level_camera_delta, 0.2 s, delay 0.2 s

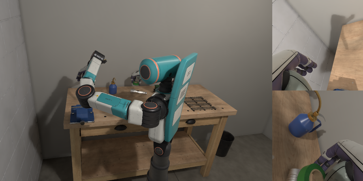R 52 680 1694, 7 98 20, -91 -2 41, 55, tips 15 9 123, 22 78 123, 4 79 123, -13 70 119, -28 72 107. L -301 520 1250, 0 100 0, 87 0 -50, 93, tips 15 10 122, 21 -103 119, 4 -105 123, -13 -106 119, -28 -102 98. Camera 967, 3 41 91, 100 -8 0

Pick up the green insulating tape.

R484494452504493500486t499512497i499484498m500496499r500498499 L500500500500500500500
